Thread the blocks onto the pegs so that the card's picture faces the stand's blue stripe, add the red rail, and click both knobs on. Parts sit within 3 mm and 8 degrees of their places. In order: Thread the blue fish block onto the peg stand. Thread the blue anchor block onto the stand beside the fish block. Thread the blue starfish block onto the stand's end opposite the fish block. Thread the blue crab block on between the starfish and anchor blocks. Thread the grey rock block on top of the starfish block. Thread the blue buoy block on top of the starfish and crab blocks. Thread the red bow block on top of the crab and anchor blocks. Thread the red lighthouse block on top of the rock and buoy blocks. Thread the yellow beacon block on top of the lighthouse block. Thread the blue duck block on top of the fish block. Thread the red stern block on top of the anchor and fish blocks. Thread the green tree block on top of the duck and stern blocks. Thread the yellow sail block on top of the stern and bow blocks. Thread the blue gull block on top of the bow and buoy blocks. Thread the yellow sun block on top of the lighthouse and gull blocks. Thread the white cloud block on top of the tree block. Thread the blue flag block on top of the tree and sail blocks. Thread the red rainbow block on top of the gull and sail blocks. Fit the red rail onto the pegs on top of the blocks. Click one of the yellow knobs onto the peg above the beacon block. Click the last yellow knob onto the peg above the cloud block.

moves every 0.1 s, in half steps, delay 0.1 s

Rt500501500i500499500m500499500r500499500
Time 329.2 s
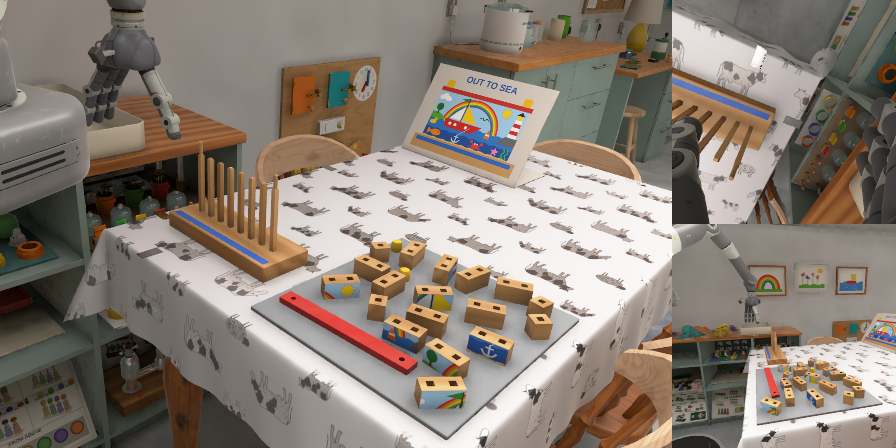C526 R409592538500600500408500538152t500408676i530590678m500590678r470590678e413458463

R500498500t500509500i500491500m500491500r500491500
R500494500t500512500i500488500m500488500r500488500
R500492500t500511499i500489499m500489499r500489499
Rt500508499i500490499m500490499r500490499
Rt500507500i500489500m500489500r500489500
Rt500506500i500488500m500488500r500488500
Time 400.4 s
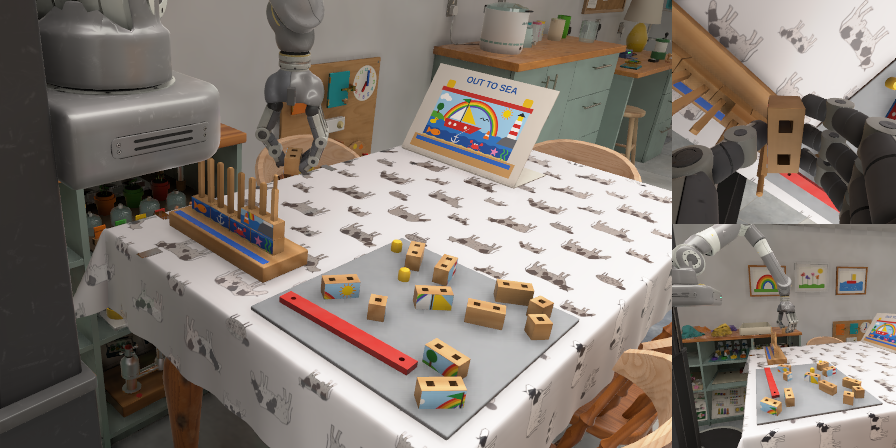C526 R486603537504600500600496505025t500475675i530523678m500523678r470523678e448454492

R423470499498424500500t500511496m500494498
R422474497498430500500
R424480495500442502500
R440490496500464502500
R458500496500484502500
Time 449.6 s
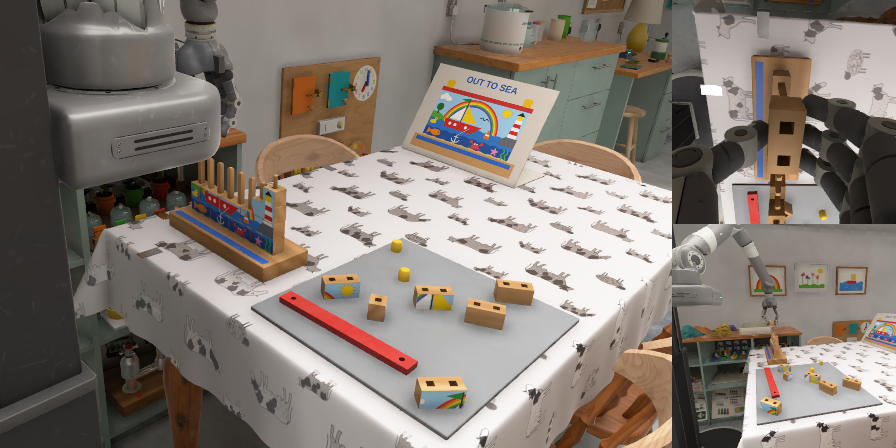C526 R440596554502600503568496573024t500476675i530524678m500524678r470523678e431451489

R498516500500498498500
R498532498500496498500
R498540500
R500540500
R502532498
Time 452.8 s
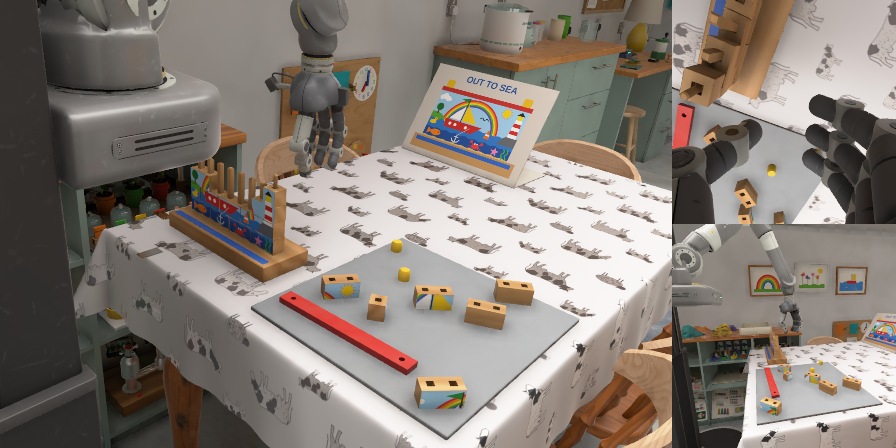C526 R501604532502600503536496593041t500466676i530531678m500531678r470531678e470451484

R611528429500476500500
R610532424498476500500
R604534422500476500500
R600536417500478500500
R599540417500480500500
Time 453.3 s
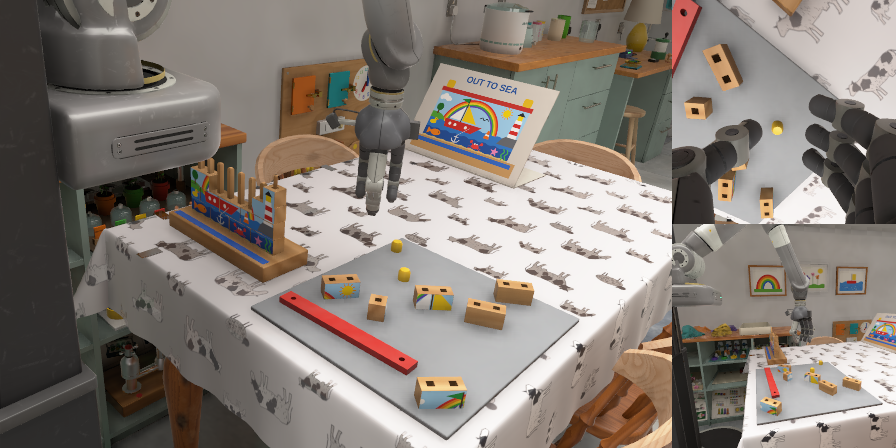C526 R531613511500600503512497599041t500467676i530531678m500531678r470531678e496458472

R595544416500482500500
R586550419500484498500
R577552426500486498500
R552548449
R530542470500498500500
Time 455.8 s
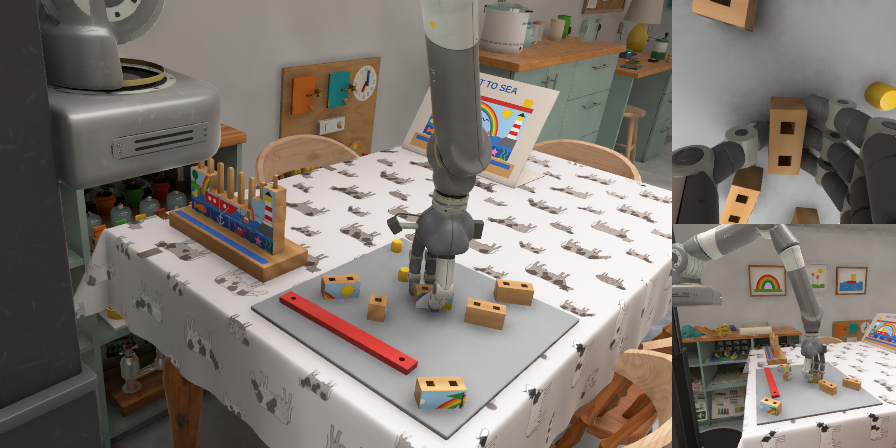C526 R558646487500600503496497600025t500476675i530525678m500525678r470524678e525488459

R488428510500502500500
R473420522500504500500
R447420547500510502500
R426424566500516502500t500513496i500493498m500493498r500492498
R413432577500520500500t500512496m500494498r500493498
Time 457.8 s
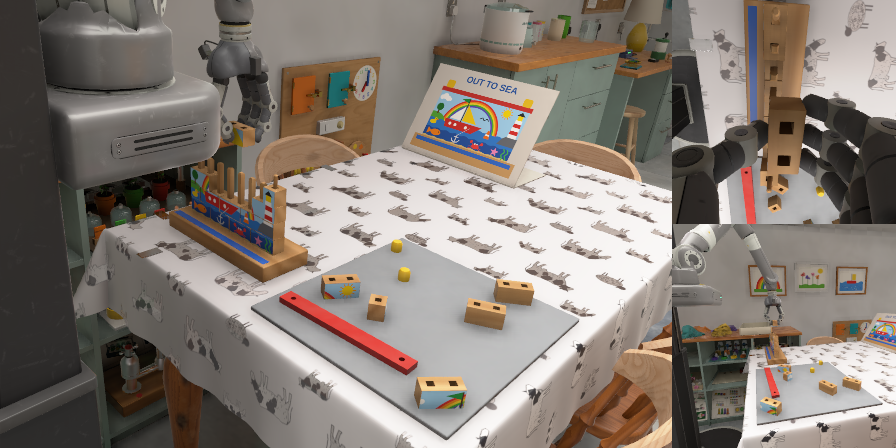C526 R457594541503600503568496574025t500475676i530524678m500524678r470523678e441444483

R481516505500500502500
R496506501
hold
hold
R500518498
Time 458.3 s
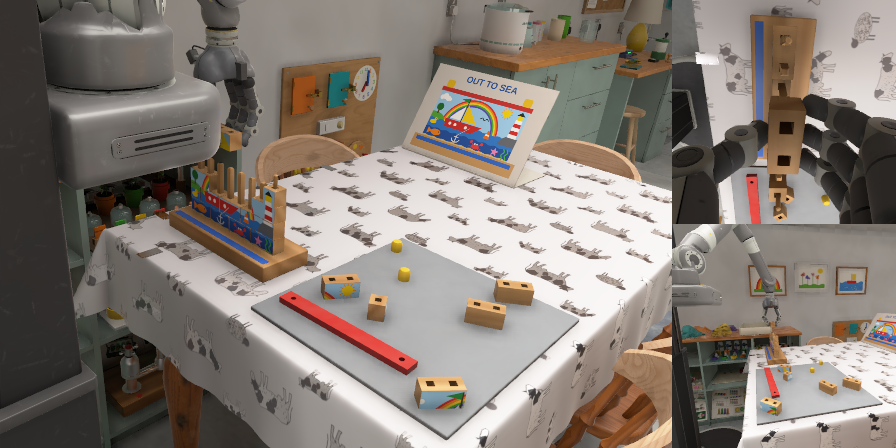C526 R453596542503600503568496573025t500475676i530524678m500524678r470523678e437447485

R500538498
R500544500500498498500
R500538500
R498528498
R500524498
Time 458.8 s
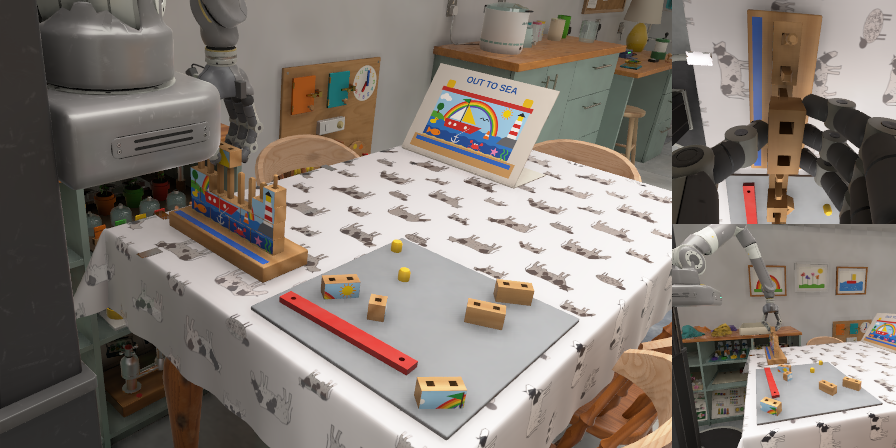C526 R453606542504600502567496574025t500475676i530524678m500524678r470523678e437452490

R500532500
R500544500
R500554500
R498556500
R498544502
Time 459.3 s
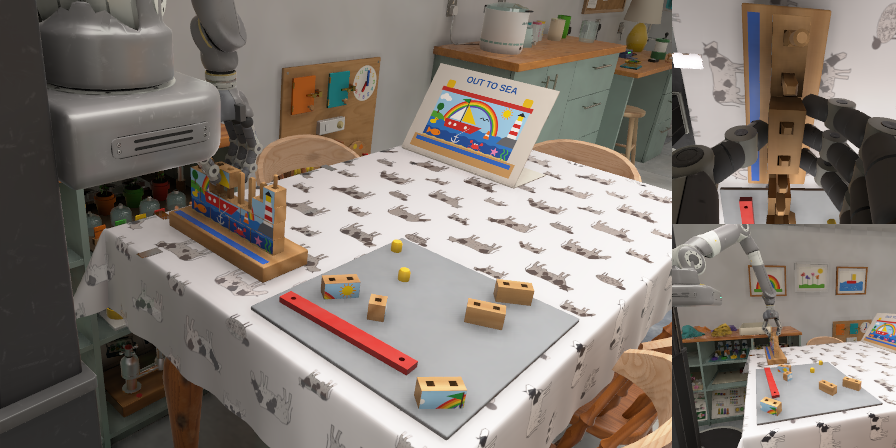C526 R453618542504600502567496574025t500475676i530524678m500524678r470524678e439459497

R498528502
R498514500
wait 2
Rt500506498i500497499m500497499r500497499
Rt500499500i500499500m500499500r500499500
Rt500498500i500501500m500501500r500501500
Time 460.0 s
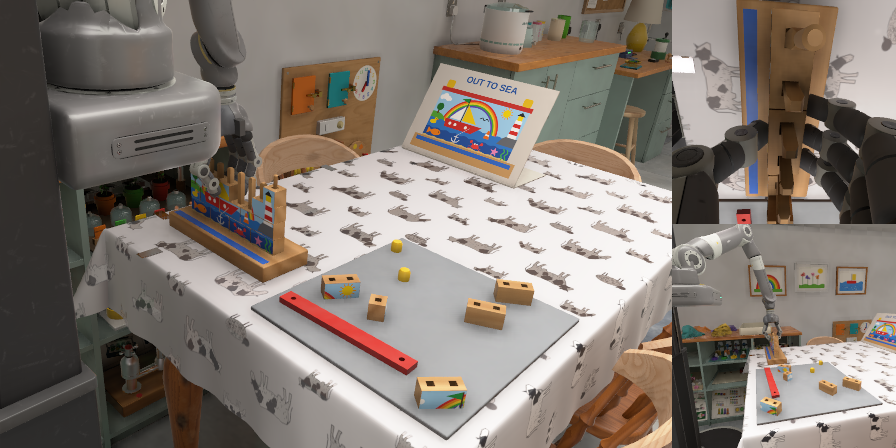C526 R453623542503600503567496574026t500475676i530525678m500525678r470524678e439464500

Rt500498500i500502500m500502500r500502500
hold
R500498500
R502486500t500494500i500506500m500506500r500506500
R502464500
R506442499500502500500t500494500i500504500m500504500
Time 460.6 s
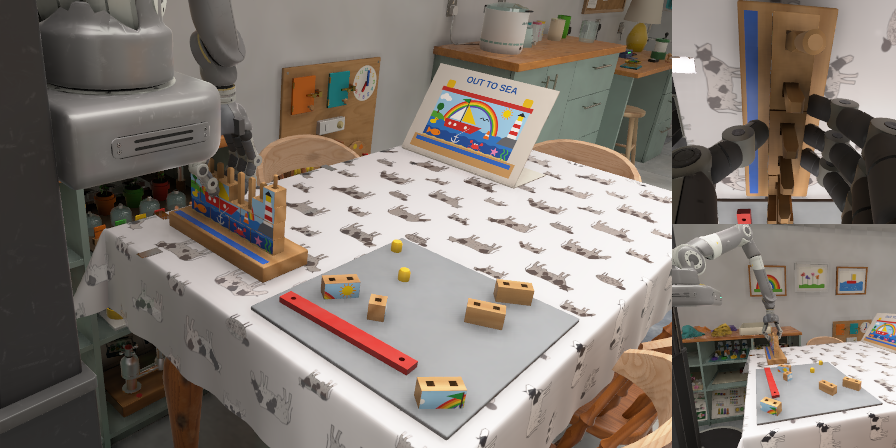C526 R452622542504600503567496574032t500472676i530528678m500527678r470527678e439464500

R515426496500504500500
R543426496500512500500
R581438495498524500500
R610458493498536502500
R622476493500546502500
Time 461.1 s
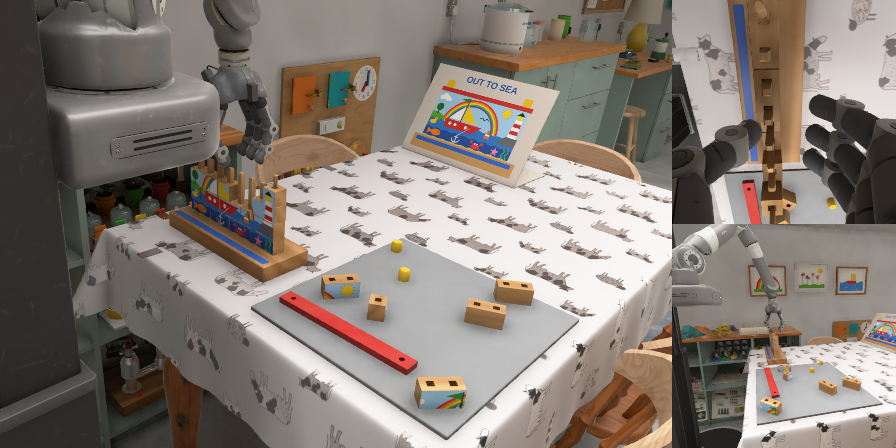C526 R462604542504600503574495567042t500466676i530532678m500531678r470532678e442452490

R625488489500552500500
R625496485500558500500
R626502483500562500500
R626508479500564500500
R622512477500566500500
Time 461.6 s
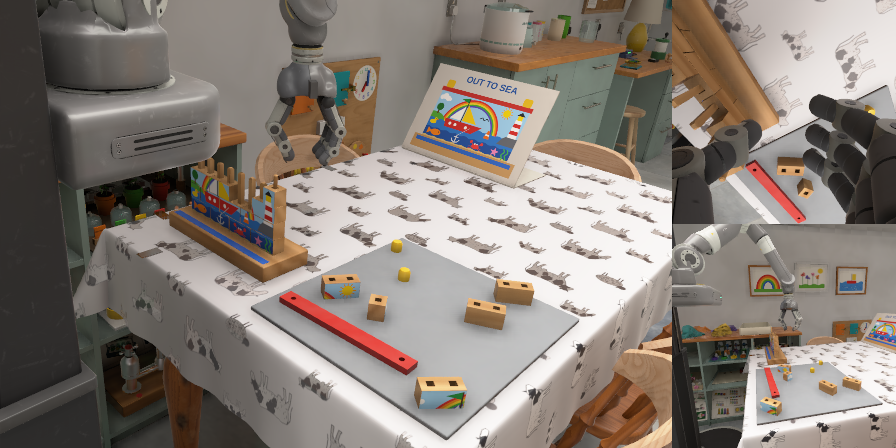C526 R497601538504600500598496520042t500466676i530532678m500531678r470532678e456454491

R621514473500568500500
R622516469500570500500
R622518465500572498500
R619522460500572498500
R615524456502570498500
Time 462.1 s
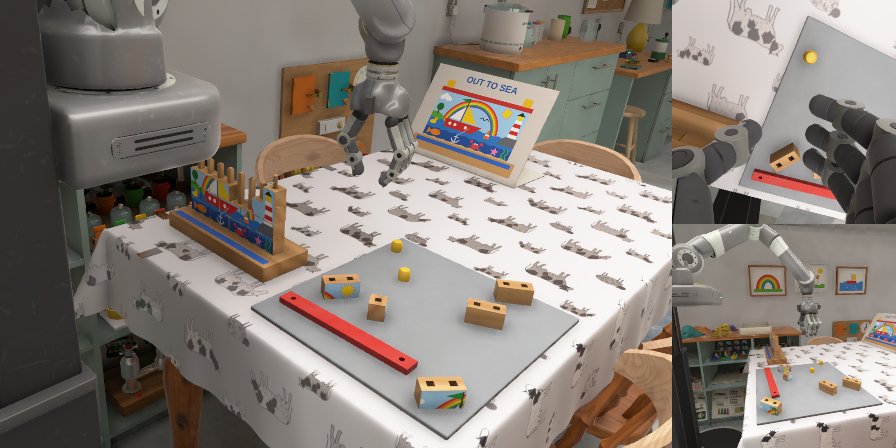C526 R532605530502600498589497454042t500466676i530532678m500531678r470532678e471466496

R616526452502568498500
R612528449502566498500
R610530447502564498500
R609532445500560498500
R607536440500556498500
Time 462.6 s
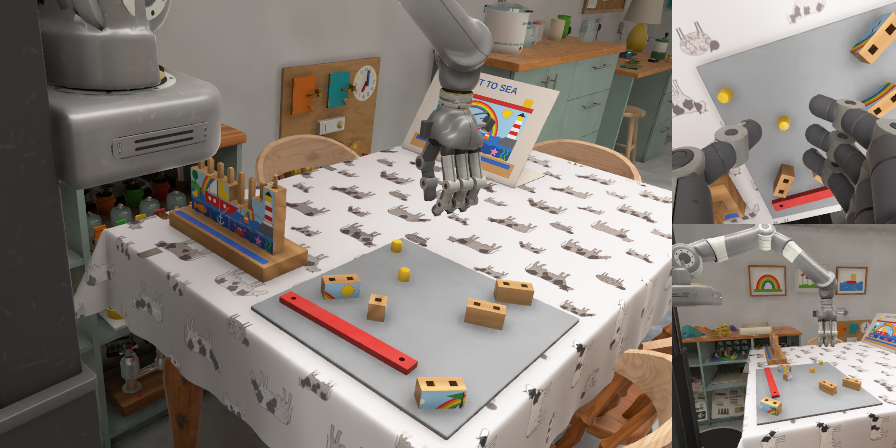C526 R564613517501600497541497409042t500466676i530532678m500531678r470532678e489483496

R603540440502550498500
R597542441502544498500
R591546444502536498500
R571546457500524498500
R544542474500510498500
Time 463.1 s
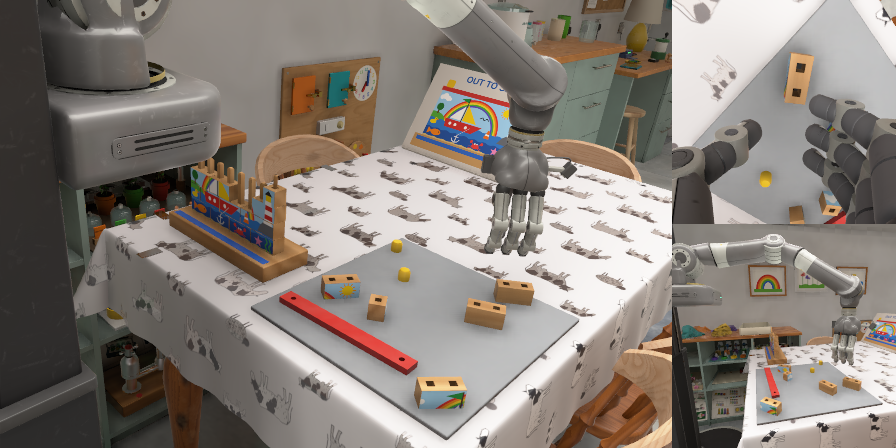C526 R592624501499600497495497400042t500466676i530532678m500531678r470532678e509504487

R522528487
hold
hold
R500498502
hold
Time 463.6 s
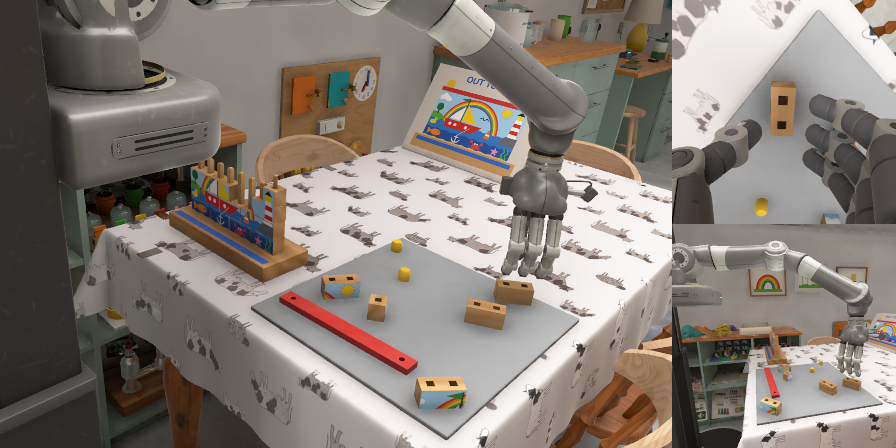C526 R598630497499600497491497400042t500466676i530532678m500531678r470532678e514512483

R500514500t500502500i500499500m500499500r500498500
R500538500t500508498i500496499m500496499r500495499
R500556500t500503500i500498500m500499500r500498500
R500558500t500509498i500495499m500495499r500495499
R500550500t500498501i500500501m500500501r500501500
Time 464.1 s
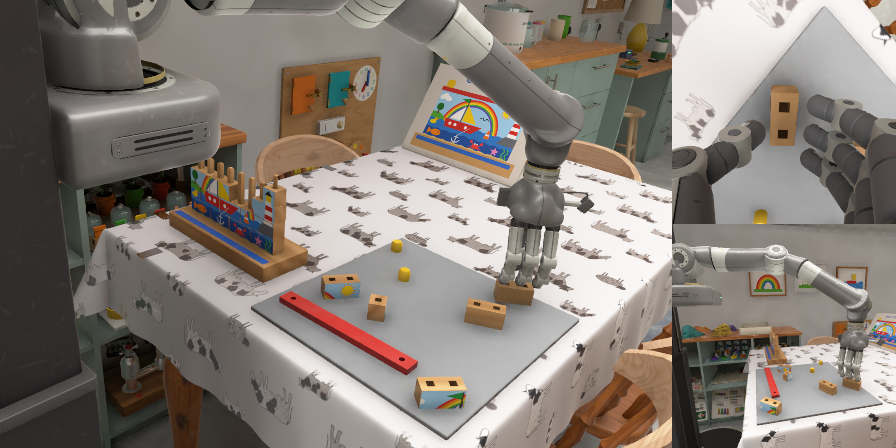C526 R598638497499600497491497400035t500470675i530529677m500529677r470529678e515518482

R500538500
R500524500t500502501i500496500m500496500r500496500
R500512500i500495500m500495500r500496500
Ri500495500m500495500r500496500
Ri500499500m500499500r500499500
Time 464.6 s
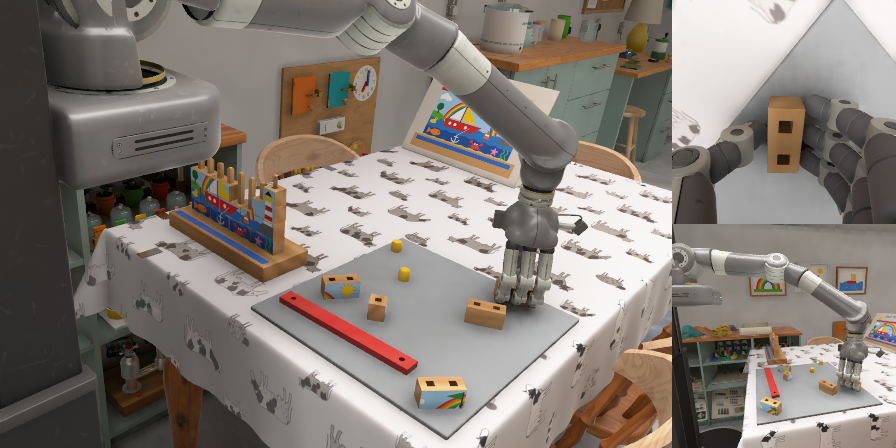C526 R598647497500600497491497400030t500473676i530526678m500526678r470526678e517526480

Rt500511496i500495498m500495498r500495498
Rt500519492i500490496m500491496r500490497
Rt500521492i500490497m500489497r500489497
R498488500t500519493i500490497
R500464500
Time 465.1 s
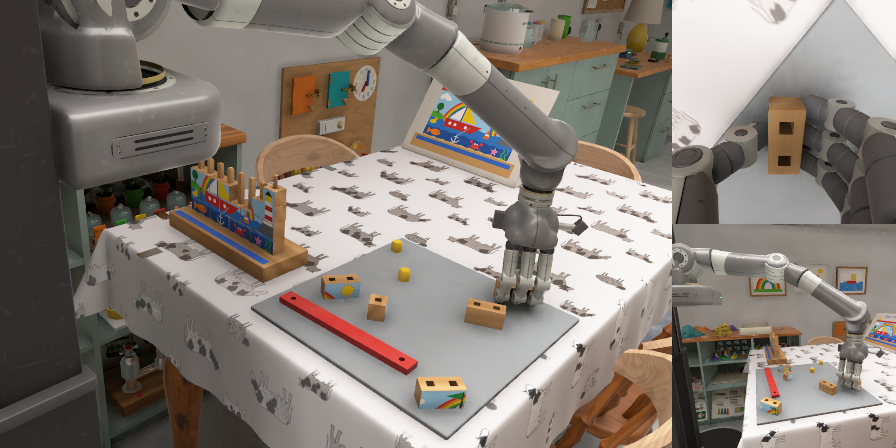C526 R598647497500600497491497400024t500476675i530524677m500524677r470524677e516526480

R495446503m500489497
R485442508t500518493m500490497
R465444519500492500500t500517494
R439446534500478500500r500490497e449424545
R415446545498464502500t500516494
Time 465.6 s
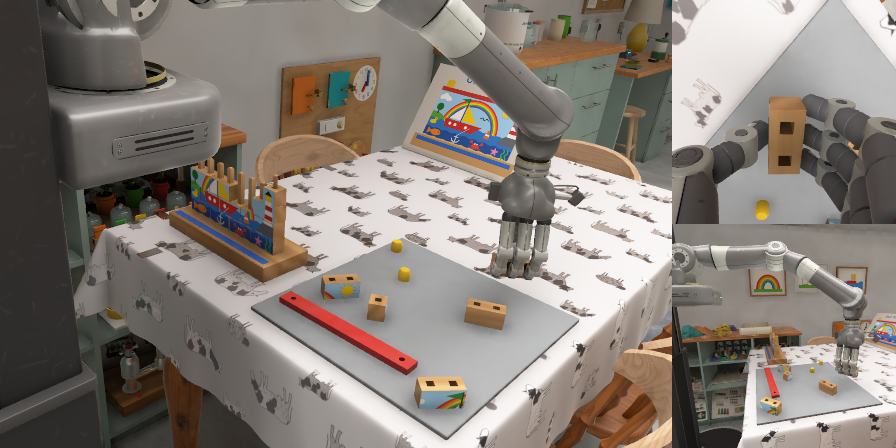C526 R593633500500600498496498400024t500476675i530524677m500524678r470524678e512512485

R400446551498452502500
R395448554498442500500
R392450551498436500500
R388454549498430502500i500491497m500491497r500491497
R388456547498424502500
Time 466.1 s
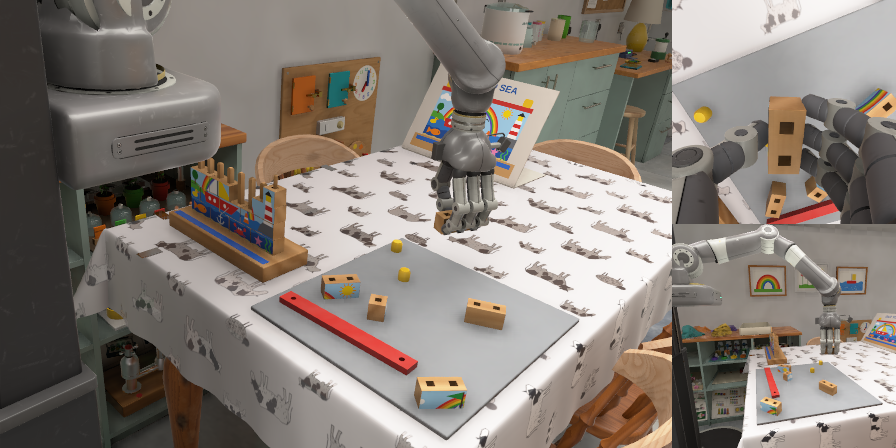C526 R564618514503600498546497411024t500476675i530524677m500524678r470524678e493486495

R387456545498422502500
R386458538498420502500
R382460534498420502500
R383460530498420502500
R381462528498420502500
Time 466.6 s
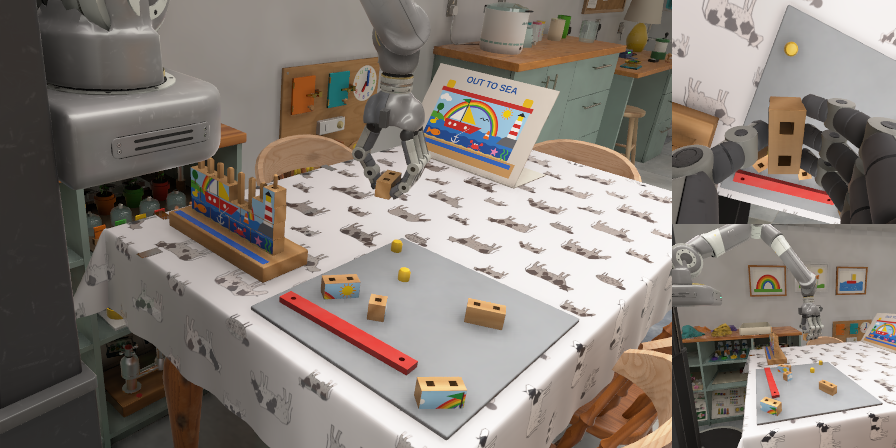C526 R532607525504600499595496469024t500476675i530524677m500524678r470524678e475465493

R380464522498422500500
R376466517500426500500
R377468513500430502500
R376472509498434502500
R376474507498440502500
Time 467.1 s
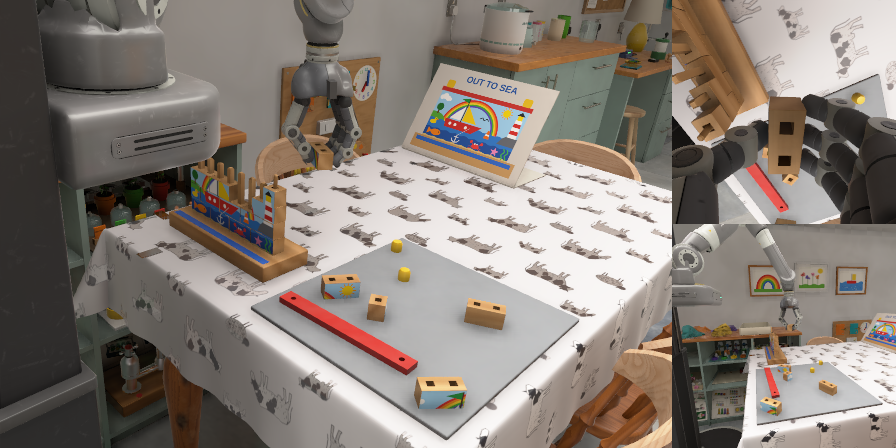C526 R498597530504600502591495541024t500476675i530524677m500524678r470524678e460449484

R380480505500450502500
R389490503500460500500
R411502500500472500500
R439516502500488502500
R469518502
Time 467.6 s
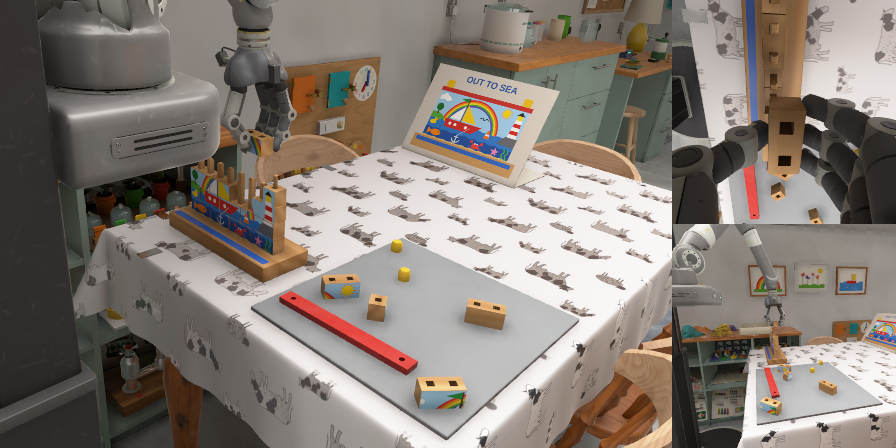C526 R468594530504600504568495573024t500476675i530524677m500524678r470524677e447442479

R490508501500500502500
hold
hold
hold
R500520500
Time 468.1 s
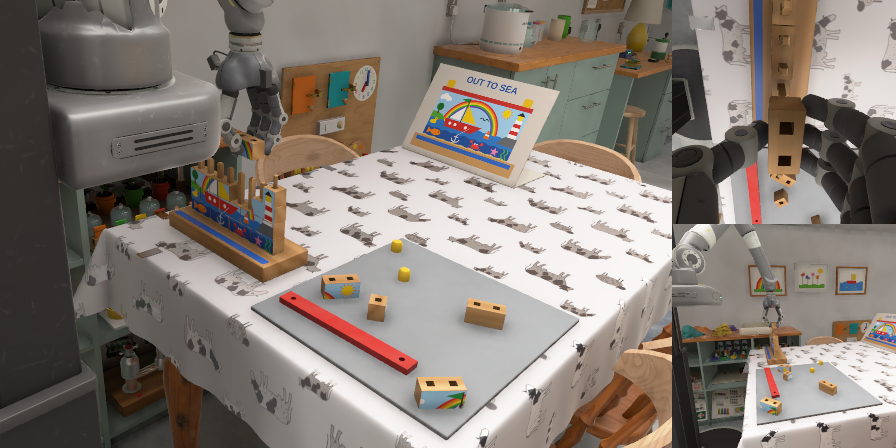C526 R465596531503600503568496573024t500476675i530524677m500524678r470524678e446442480

R498540498500500498500
R498544498
R498538500
R500530498
R500524500
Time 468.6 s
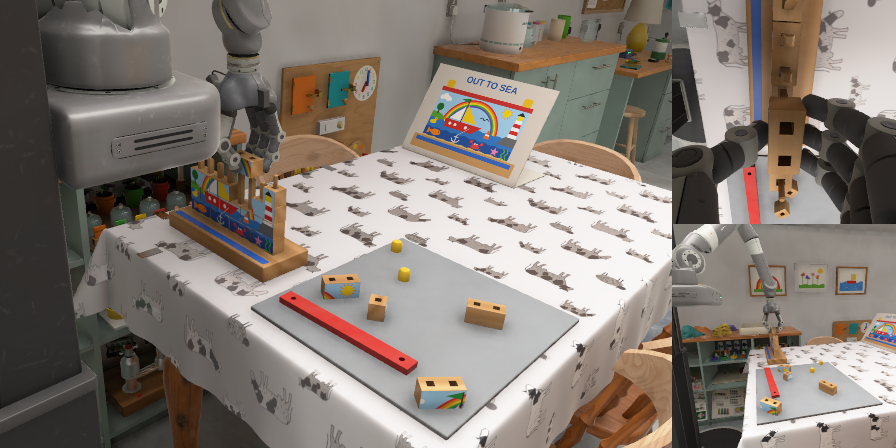C526 R465606530504600503568495573024t500476675i530524677m500524678r470524678e447448486

R498530500
R500542500
R500554498
R500560498
R498546500
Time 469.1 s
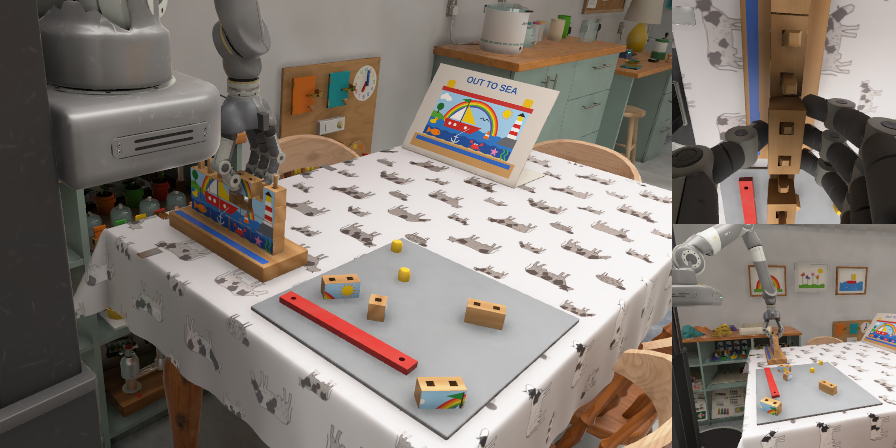C526 R465618530504600503568495573024t500476675i530524677m500524678r470524677e449455493

R498528500
R500512498
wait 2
Rt500512496i500493498m500493498r500493498
Rt500504499i500498499m500497499r500498499
R500496500t500499500i500501500m500501500r500501500
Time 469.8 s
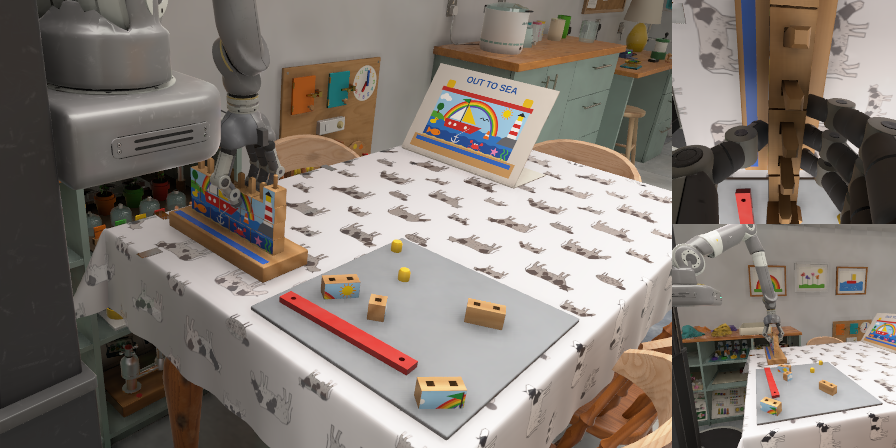C526 R465623530504600503568495573024t500476675i530524677m500524678r470524677e450461497

R500478500t500498500i500502500m500502500r500502500
R500452500t500497500i500503500m500503500r500503500
R505420497500496498500t500496500i500504500m500504500r500504500
R513398496500488500500t500494500i500505500m500505500r500505500
R533398493498480500500
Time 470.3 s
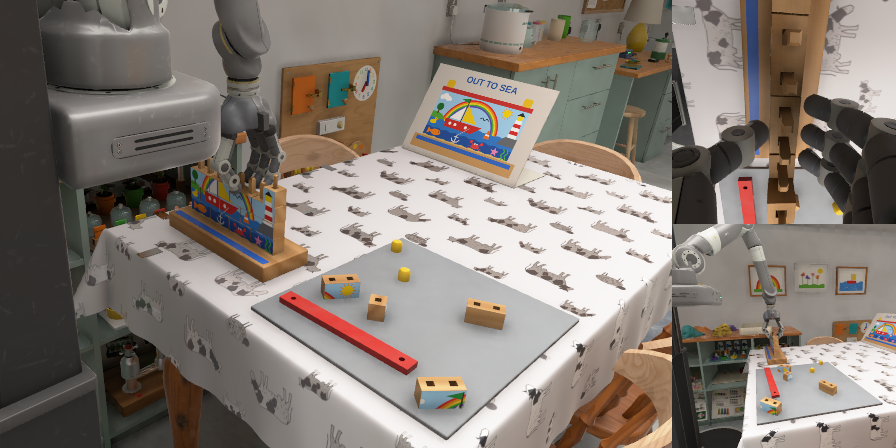C526 R466613530504600504567494574032t500472675i530527678m500527678r470528678e448453491

R562410487498472500500t500496500
R588444476498464502500
R608482465498458502500
R612516453498454502500
R603540440498454502500
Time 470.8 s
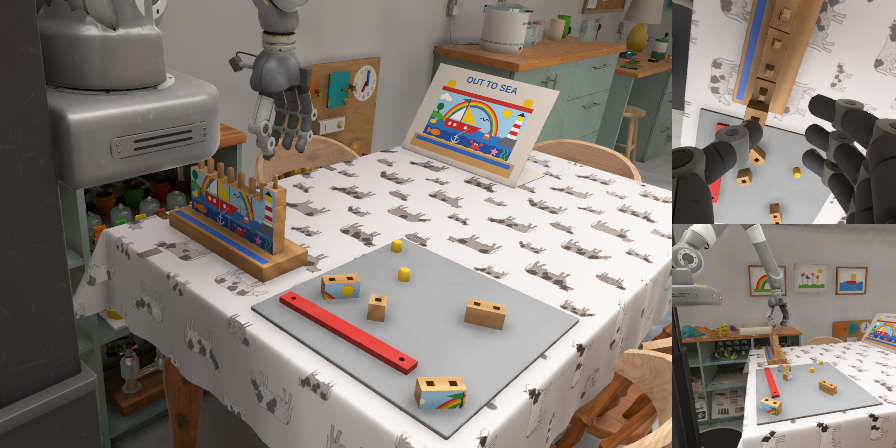C526 R484594525503600504543495590041t500467675i530531678m500531678r470531678e461441475

R587558429498452500500
R571568423498454500500
R560574420500456500500
R552580418500460500500
R541582425500466500500
